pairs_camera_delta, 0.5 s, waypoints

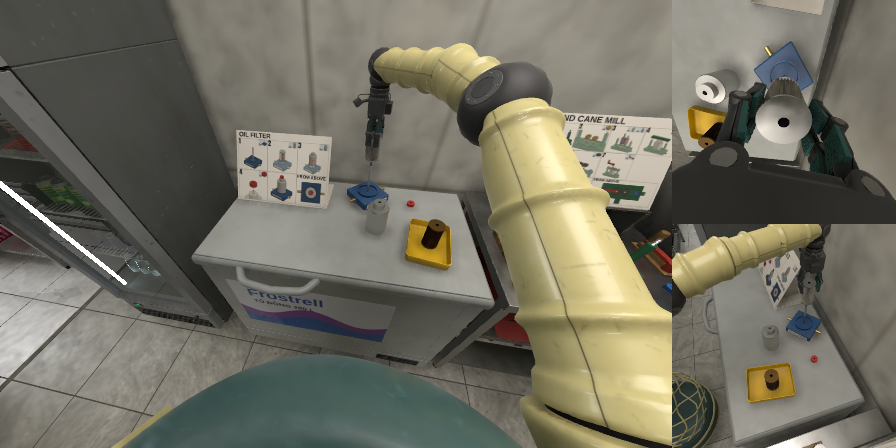R 146 -326 853, 1 72 70, 32 -66 68, 56. Camera 656, 0 -71 -70

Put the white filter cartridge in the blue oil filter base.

position x=+0 y=+80 z=+79 grip=-10
